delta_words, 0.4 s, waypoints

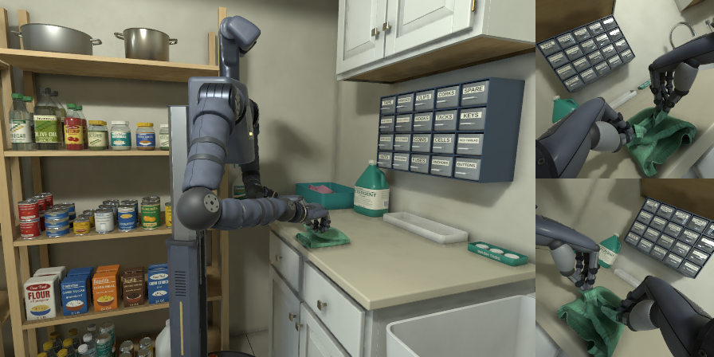R 176 310 1038, 34 81 47, 67 -56 48, 0, tips 14 38 126, 21 49 125, 4 49 127, -12 47 122, -28 49 109. L 146 311 1130, 56 81 -17, -82 57 -2, 0, tips 13 -40 125, 21 -47 125, 3 -51 127, -12 -47 122, -28 -49 110. Base. Camera 1286, 0 13 99, 100 -1 0

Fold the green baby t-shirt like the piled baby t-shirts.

R left 6 down 8 near 2 tipaway 0t501511497i499493498m501495498r500500500 L left 6 down 7 near 1 tipaway 0t502492498i499505498m500504498r500500500l500499500 B500500500
